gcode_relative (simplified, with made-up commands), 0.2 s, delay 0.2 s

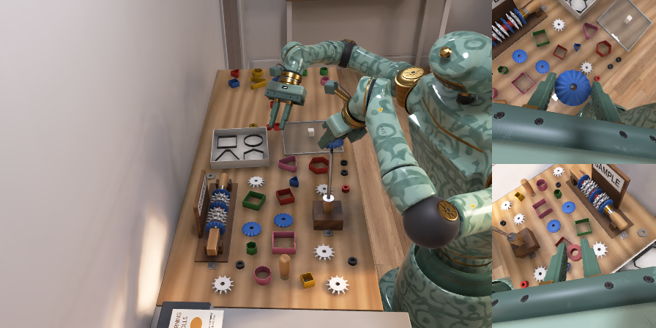R 529 -271 211, 45 55 -70, 78 -63 0, 21. L 445 -56 283, 17 -53 -83, -95 -32 1, 54. Base. Camera 818 816 937, -13 -78 -61, -97 22 -6

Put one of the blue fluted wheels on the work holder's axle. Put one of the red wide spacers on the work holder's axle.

T1 G91 G1 X0.0 Y0.0 Z0.0 A0.0 B0.0 C0.0 S0.0
T2 G91 G1 X-0.4 Y-0.7 Z-10.6 A0.0 B0.0 C0.0 S43.6
